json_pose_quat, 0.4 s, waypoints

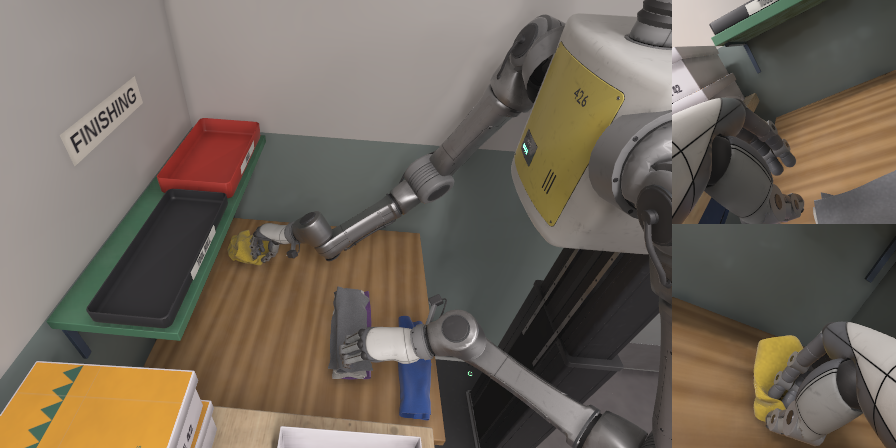R 698 -221 24, 34 0 -94, 87 -37 32, 9, tips 16 36 135, 25 61 136, 6 60 136, -11 59 132. L 392 133 127, 38 -16 -91, -92 -19 -35, 28, tips 15 -28 134, 25 -73 135, 7 -73 135, -11 -73 131. Base. Camera 437 574 885, 3 -75 -66, -100 -8 4
{"right": {"position": [0.698, -0.221, 0.024], "rotation": [0.097, 0.816, 0.552, 0.143], "gripper": 0.009, "thumb": [0.016, 0.036, 0.135], "index": [0.025, 0.061, 0.136], "middle": [0.006, 0.060, 0.136], "ring": [-0.011, 0.059, 0.132]}, "left": {"position": [0.392, 0.133, 0.127], "rotation": [0.064, -0.744, 0.635, -0.199], "gripper": 0.028, "thumb": [0.015, -0.028, 0.134], "index": [0.025, -0.073, 0.135], "middle": [0.007, -0.073, 0.135], "ring": [-0.011, -0.073, 0.131]}, "base": [0.000, 0.000, 0.000]}

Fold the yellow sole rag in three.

{"right": {"position": [0.697, -0.221, 0.024], "rotation": [0.095, 0.815, 0.553, 0.145], "gripper": 0.000, "thumb": [0.017, 0.044, 0.134], "index": [0.025, 0.052, 0.135], "middle": [0.006, 0.051, 0.135], "ring": [-0.011, 0.052, 0.131]}, "left": {"position": [0.391, 0.133, 0.127], "gripper": 0.029, "thumb": [0.015, -0.027, 0.134], "ring": [-0.011, -0.073, 0.132]}}
